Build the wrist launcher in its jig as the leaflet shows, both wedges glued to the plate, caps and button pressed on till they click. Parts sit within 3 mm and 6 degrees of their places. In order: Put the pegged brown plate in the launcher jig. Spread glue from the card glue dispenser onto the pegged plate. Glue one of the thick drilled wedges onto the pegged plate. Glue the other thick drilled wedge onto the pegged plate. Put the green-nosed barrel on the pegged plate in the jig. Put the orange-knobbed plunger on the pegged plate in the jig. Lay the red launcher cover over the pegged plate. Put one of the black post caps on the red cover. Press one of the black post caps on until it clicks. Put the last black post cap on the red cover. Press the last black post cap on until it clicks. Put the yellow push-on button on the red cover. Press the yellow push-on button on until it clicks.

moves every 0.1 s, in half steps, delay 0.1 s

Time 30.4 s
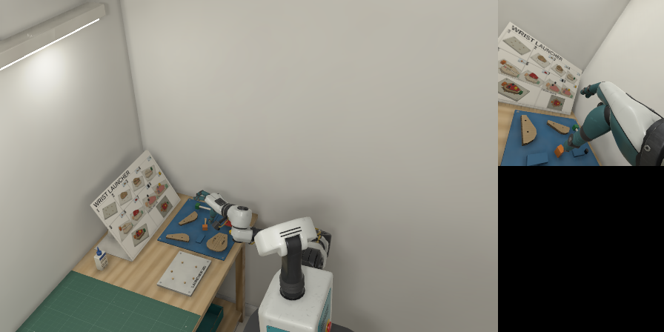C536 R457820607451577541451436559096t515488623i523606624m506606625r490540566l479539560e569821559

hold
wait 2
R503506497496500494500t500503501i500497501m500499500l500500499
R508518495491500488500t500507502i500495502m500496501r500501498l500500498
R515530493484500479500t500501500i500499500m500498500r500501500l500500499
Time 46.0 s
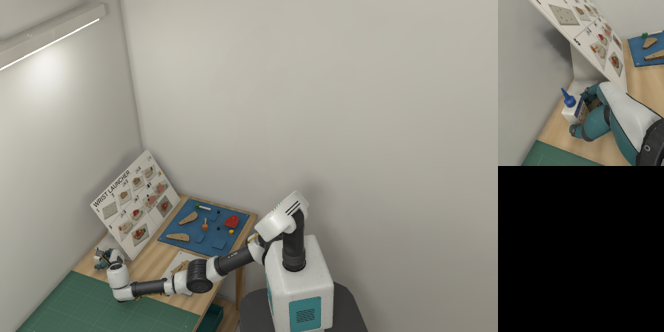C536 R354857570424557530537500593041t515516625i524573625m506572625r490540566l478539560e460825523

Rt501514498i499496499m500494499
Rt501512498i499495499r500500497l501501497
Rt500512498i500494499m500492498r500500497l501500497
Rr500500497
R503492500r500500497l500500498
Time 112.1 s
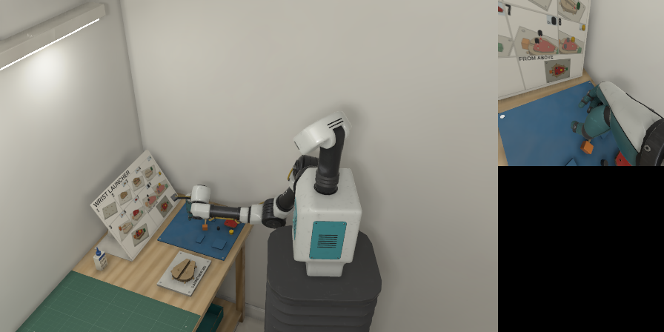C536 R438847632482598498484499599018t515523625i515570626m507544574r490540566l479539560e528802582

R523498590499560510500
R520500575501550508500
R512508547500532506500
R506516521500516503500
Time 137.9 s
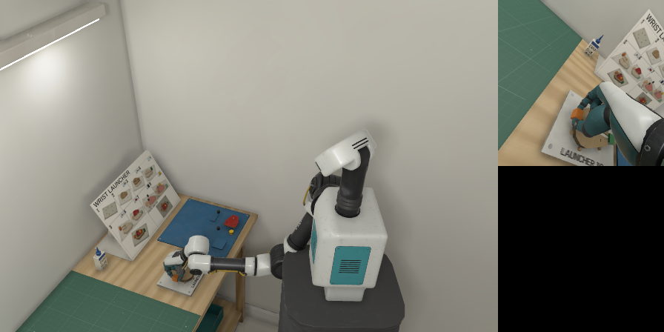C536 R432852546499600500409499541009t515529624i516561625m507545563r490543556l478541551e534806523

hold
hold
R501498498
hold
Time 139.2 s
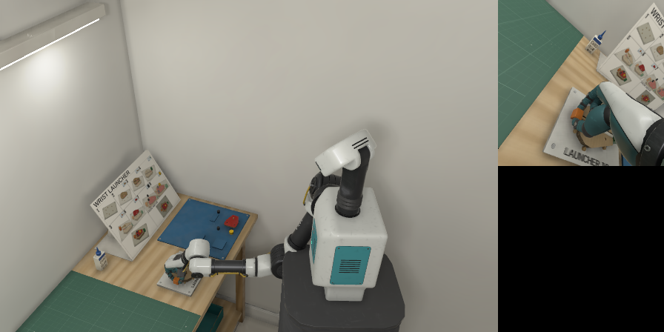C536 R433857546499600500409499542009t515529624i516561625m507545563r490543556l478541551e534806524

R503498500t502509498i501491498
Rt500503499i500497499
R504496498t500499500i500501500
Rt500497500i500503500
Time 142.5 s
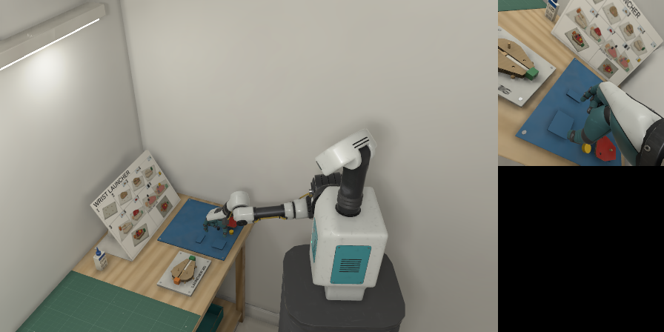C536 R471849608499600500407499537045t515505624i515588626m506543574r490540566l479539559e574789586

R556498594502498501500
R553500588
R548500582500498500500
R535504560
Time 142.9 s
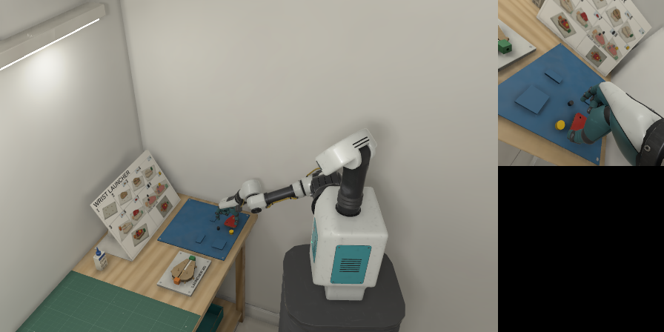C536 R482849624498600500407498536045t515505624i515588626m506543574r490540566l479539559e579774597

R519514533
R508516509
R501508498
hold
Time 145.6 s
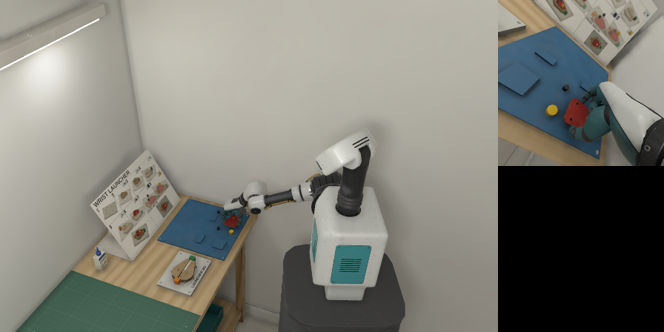C536 R485860631499600500407499537034t515513624i515581626m506543567r490540559l479540554e577780593

hold
hold
R494474489m500501498r499501499l500501499
R485456474
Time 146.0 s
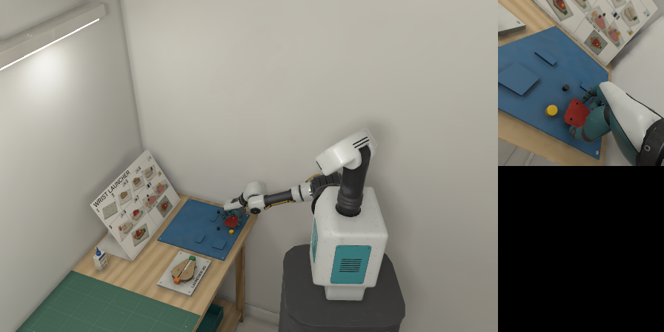C536 R485860631499600500407499537034t515513624i515581626m506543564r490541558l479541552e577780593

R466460444
R450478414m500501500r500501499l500500499
R439488396500502500500
R436488394
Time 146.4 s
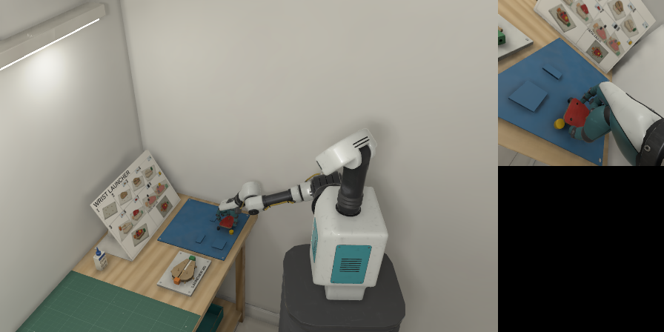C536 R479853622499600500407499537035t515513624i515581626m506545563r490542557l478542551e576781592

R436490397
R436490397500502500500
R438490398
R436490397
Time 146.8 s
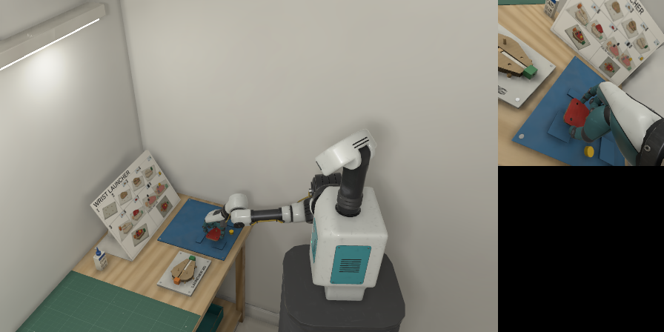C536 R465852601499600500408499538035t515513624i515581626m506545563r490542556l478542551e567797576

R438490398
R439490396500502500500
R439490396
R439492396500502500500
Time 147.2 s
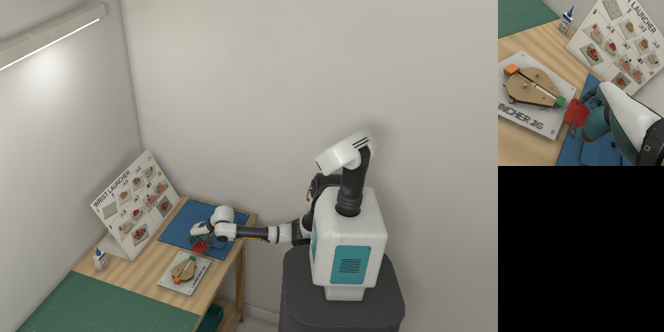C536 R450850578499600500408499540035t515513624i515581626m506545563r490542556l478542551e550808550

R445492407
R454492422
R471500451
R488510477
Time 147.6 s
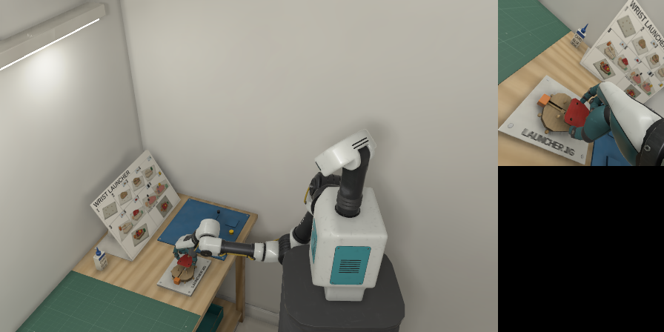C536 R440849562499600500408499540035t515513624i515581626m506545563r490542556l478542551e541808537

R500510494
R501502498
R501498498
R501498498
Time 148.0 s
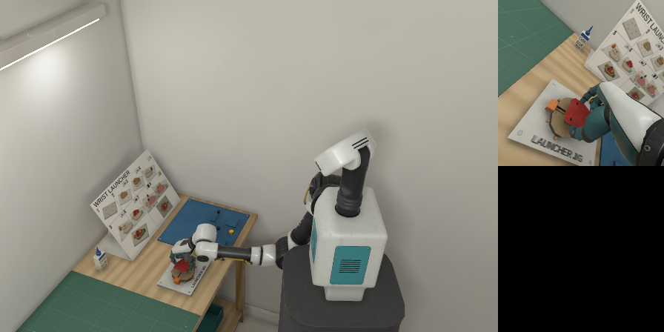C536 R438851560499600500408499540035t515513624i515581626m506545563r490542556l478542551e539808534

hold
R501498498
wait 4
R504500495
R508502494501502498500
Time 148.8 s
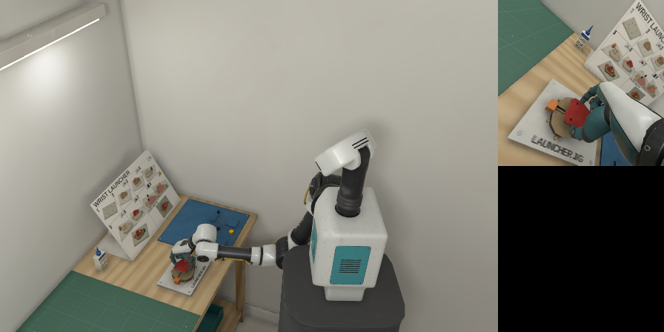C536 R438852560499600500408499540035t515513624i515581626m506545563r490542556l478542551e539808534

R508504494
R504504495
hold
hold
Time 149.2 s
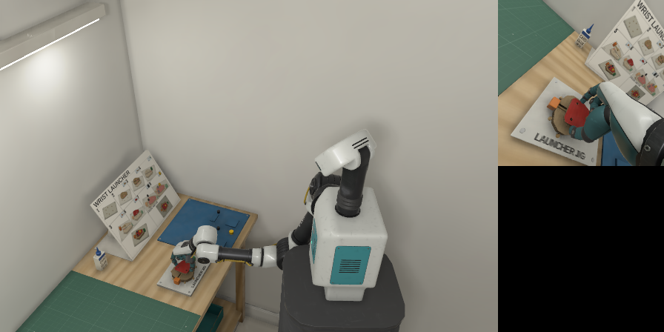C536 R439853559500600501409499541035t515513624i515581626m506545563r490542556l478542551e540808533

hold
hold
R501500498
R501502498
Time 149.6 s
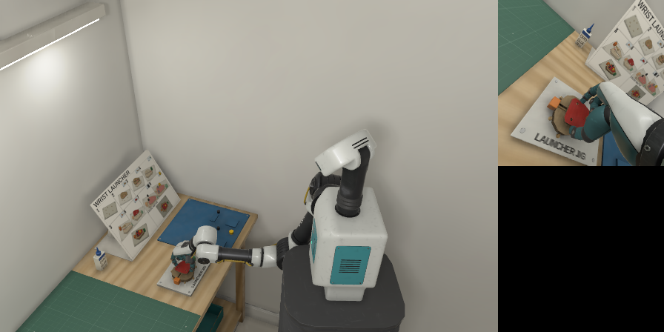C536 R439853559500600501409499541035t515513624i515581626m506545563r490542556l478542551e540808533

hold
hold
hold
R501504498
R501510498t501509499i500491499r500501500
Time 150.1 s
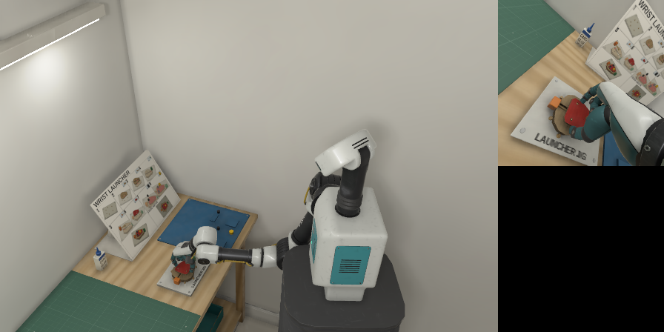C536 R439854559500600501409499541035t515513624i515581626m506545563r490542556l478542551e540808533

Rt500503500i500497500
Rt500499500i500501500r500499500
Rt500497500i500503500r500499500
Rt500495500i500505500
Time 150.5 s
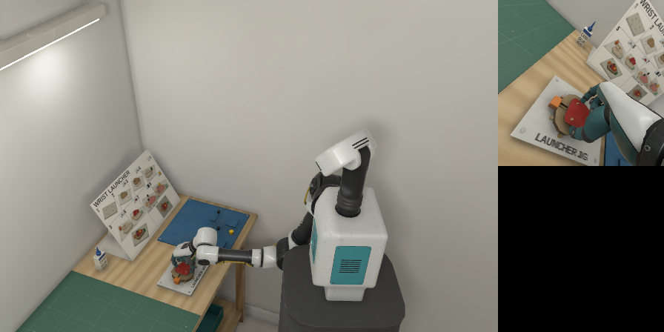C536 R439855559500600501409500541036t515513624i515582626m506545563r490543556l478542551e540808533

Rt500493500i500505500m500499505r500499504l500499504
Rt500492500m500500506l500499503
Rt501493500i500501500m500500506r500499507l501498505
R501498498t501495500m500500506l500500503
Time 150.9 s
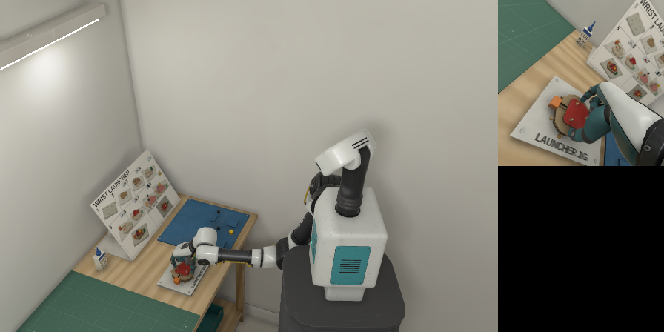C536 R439855559500600500409500541043t515508624i515588626m506544567r490541559l478541553e540808533

Rt501500500i500499500m500499505r500500504l500501503
Rt500502500r500500502l500500502
Rr500500502
Rt499502500m500500501l501498502
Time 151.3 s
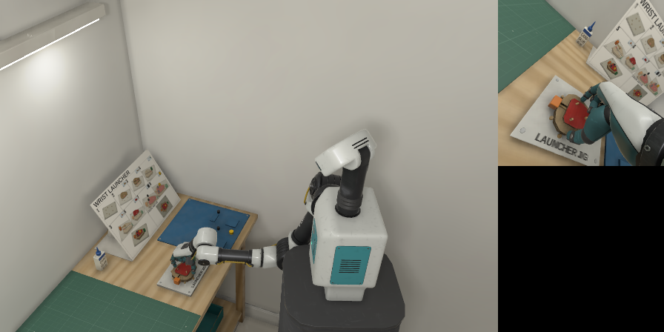C536 R439855559500600501409499541046t515505624i515588625m506544574r490540565l478540557e540808533

Ri500499500l501499502
Rt500501500
hold
R501482498i500499500
R502458501
R512448523t500511500i500489500
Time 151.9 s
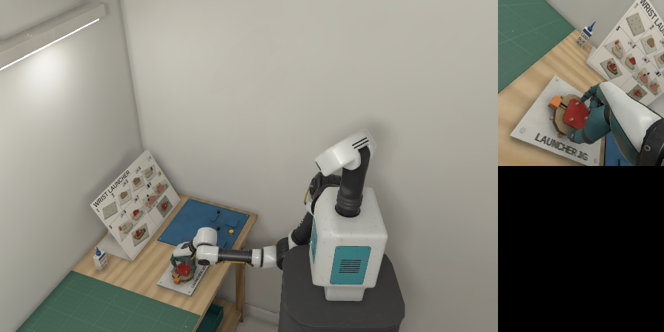C536 R439854559500600501409500541044t515506624i515587625m506544574r490540566l479539560e540808533

R530458557i500488500
R544476589500498500500t500511500i500489500
R550490601t500509500i500488500
R551498606t500509500i500495500
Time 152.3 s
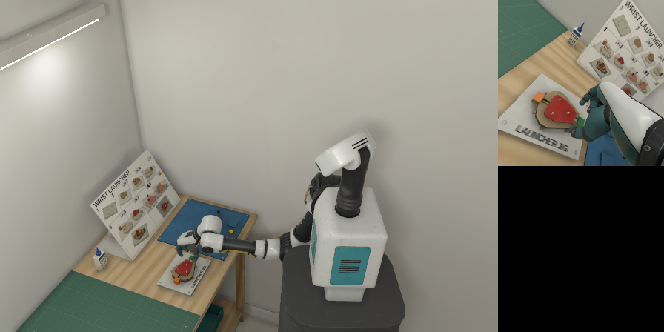C536 R445847572499600501408499540027t515517624i515574626m506544574r490540566l479539560e547807549

R551502603t500508500i500494500
R551502603500498500500t500502499i500494499
R551502603t500503500i500497500
R551500603t500503499i500496499
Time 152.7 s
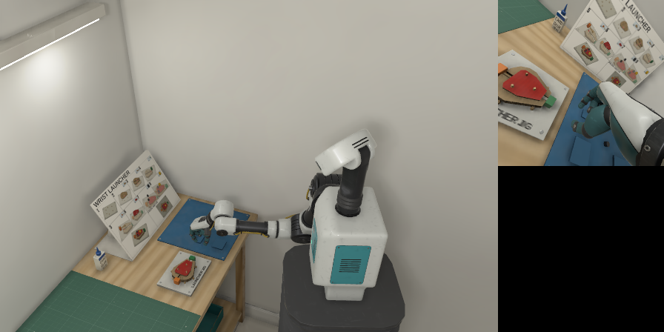C536 R456848593500600501408499539015t515525624i515566625m506544574r490540566l479539560e559801570

R551500603500498500500t500502500i500501500
R548502600
R545502595
R535508570
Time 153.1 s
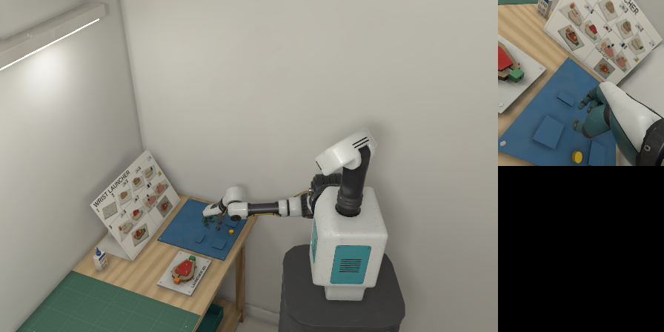C536 R466848612500600500408500538012t515527624i515566625m506544574r490540566l479539560e567791584

R520516538
R506518511
R500508500
hold
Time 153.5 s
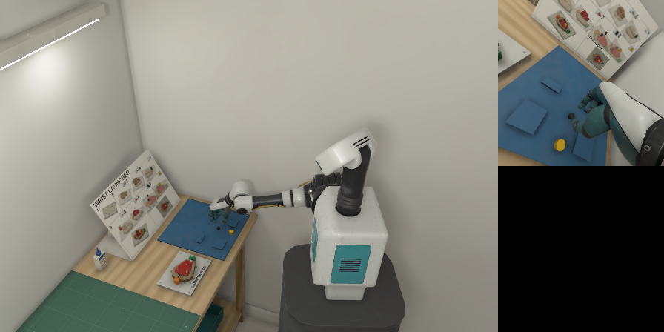C536 R471852622500600500408499538013t515527624i515566625m506544574r490540566l479539560e569786589

hold
hold
hold
R497518503498500499500
R495536506498498499500
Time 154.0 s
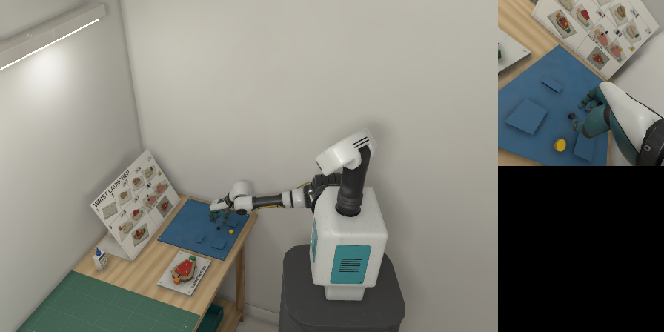C536 R471852622500600500408499538013t515527624i515566625m506544574r490540566l479539560e569786589

R496538505
R497524500t500504500i500496500
R500510497
R503504497i500496500
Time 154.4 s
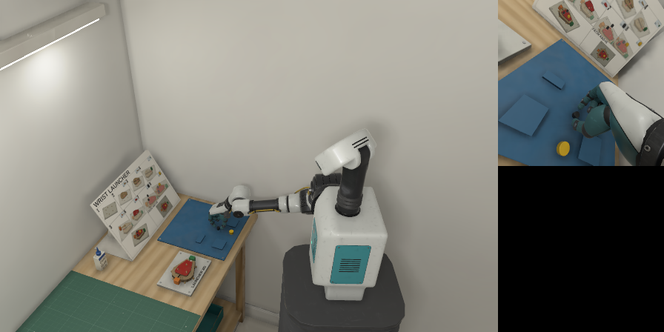C536 R470859623500600499407500538009t515530624i516564625m506544574r490540566l479539560e565790584

Rt500503500i500496500
R501498498t500503500i500496500
Rt500503500i501495500
Rt500503500i501495500
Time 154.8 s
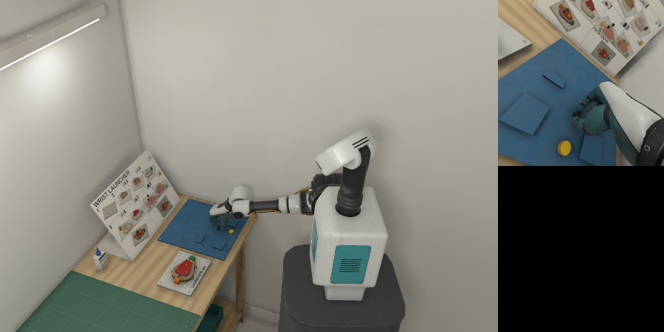C536 R470860623500600500407500538004t515533624i516560625m506544574r490540566l479539560e565791584

Rt500502499i500498499
Rt500506498i500494497m500500498r500500498l500500499
Rt501511497i501490496m500500497r500500497l501500497
R498486493m500500497
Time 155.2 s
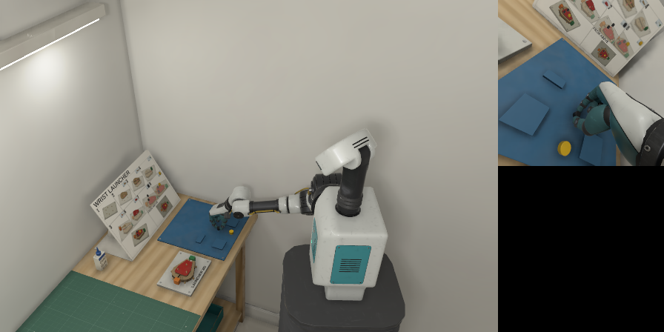C536 R470860623500600500407500538003t515533624i516558625m506544573r490540564l479539558e565791584

R492464485m500500497r500500497l501500497
R479454460t501510497m500500497r500500497
R461466426m500500497l500500498
R446480400m500500497r500500497l500500498
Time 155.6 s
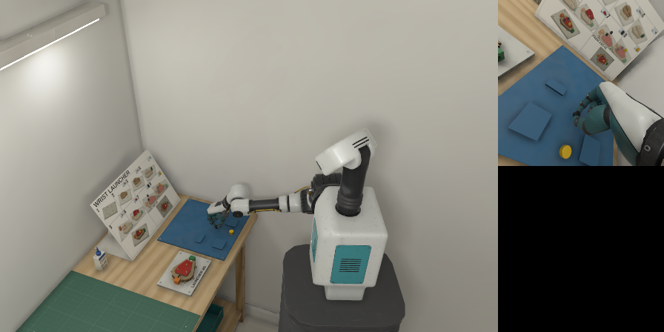C536 R467854618500600500407500538002t515534624i516558625m506544570r490540561l479539555e566790585

R442484393
R442484393m500500497r500501497l500501498
R442486393
R442486393m500500497l500501498
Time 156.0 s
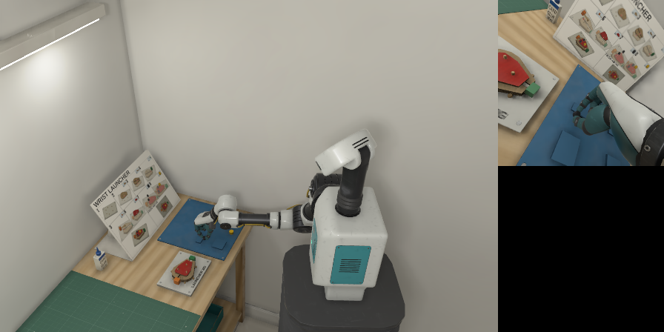C536 R453851594500600500407500538002t515534624i516558625m506544566r490541558l479540553e554802566

R442486393m500500497r499501498
R443484395
R444484393
R448486399r500502499l500501499
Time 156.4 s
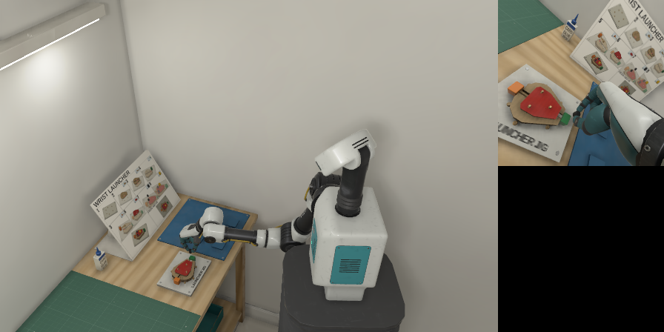C536 R442849576500600500407500538002t515534624i516558625m506545563r490542556l479540551e544806552

R451488407
R464494432
R482504463
R495510488
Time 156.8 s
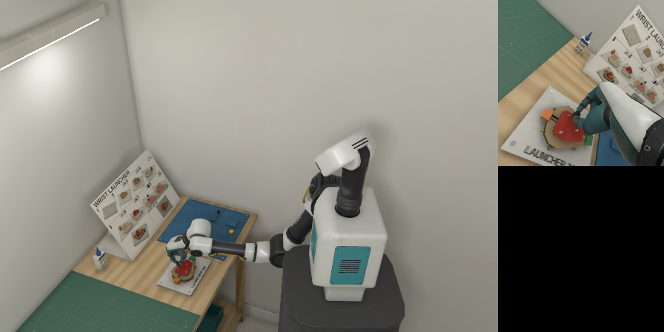C536 R433848559500600500407500538002t515534624i516558625m507545563r490543556l478541551e533805535

hold
R501500498
R503498497
hold
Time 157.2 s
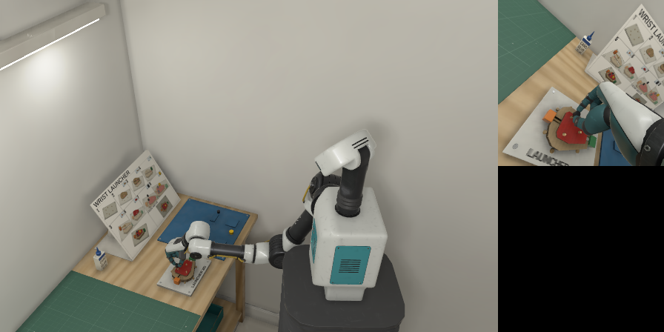C536 R432849559500600500407500538002t515534624i516558625m507545563r490543556l478541551e533805534

R503498497
hold
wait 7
R505500497
R507506495
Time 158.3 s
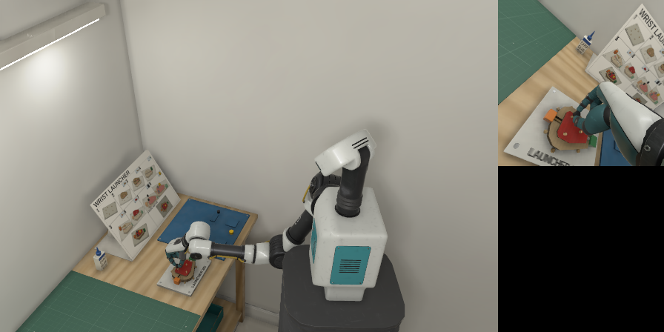C536 R433849559500600500407500538002t515534624i516558625m507545563r490543556l478541551e534805534

R505508494
R502506494
hold
hold
